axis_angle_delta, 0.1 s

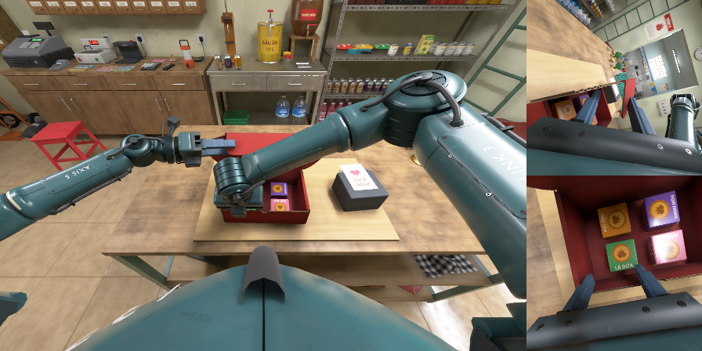R 404 57 78, 33 0 -94, 0 -100 0, 72. L 508 96 212, 31 -93 -19, -51 -34 79, 49. Base. Head 0 46. Camera 110 0 515, 69 0 -72, 0 -100 0

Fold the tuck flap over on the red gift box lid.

right position: 0.1 -0.4 1.9; rotation: -0.21 0.84 -0.50 0.3; gripper: 7.2
left position: -0.3 2.2 2.6; rotation: 0.86 -0.47 -0.20 1.2; gripper: 4.8
base: 0.0 0.0 0.0
